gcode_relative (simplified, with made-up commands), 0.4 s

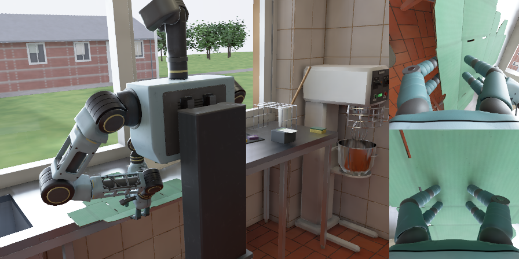R 454 -52 945, 4 0 -100, 1 100 0, 46, tips 19 -32 130, 19 31 130, -19 31 131, -19 -31 131. L 292 64 954, 69 -1 -72, 72 0 69, 36, tips 19 25 131, 19 -27 131, -19 -27 131, -19 25 131. Base. Camera -813 630 1553, 76 -61 -24, -63 -78 -4

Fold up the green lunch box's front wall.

T1 G91 G1 X0.0 Y0.0 Z0.0 A0.0 B0.0 C0.0 S46.3
T1 M100 (thumb) 0.1 1.3 1.3
T1 M100 (index) 0.0 0.5 1.3
T2 G91 G1 X28.3 Y0.2 Z28.6 A0.3 B14.8 C0.1 S24.2
T2 M100 (index) 0.0 1.1 -0.2
T2 M100 (middle) 0.0 0.9 -0.2
